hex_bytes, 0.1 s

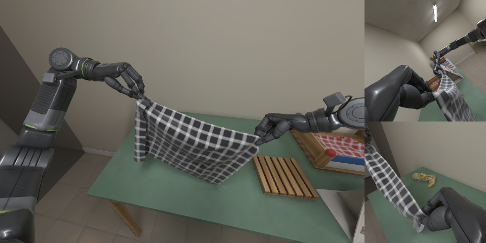R 246 319 309, -61 77 -20, -29 2 96, 0, tips 15 37 125, 20 49 125, 4 48 126, -12 47 122, -28 49 109. L -138 193 381, 65 76 -9, -75 65 11, 0, tips 16 -42 124, 22 -51 126, 3 -46 125, -12 -47 121, -27 -48 109. Base. Head 12 38. Camera 636, 0 62 79, 100 0 0

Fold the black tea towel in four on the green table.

8357CF7758017BE7F7FFF8008008008008008008008008008008008008008008008008318358037EC7DEFEB800800800800800800800800800800800800800800800800800800800800
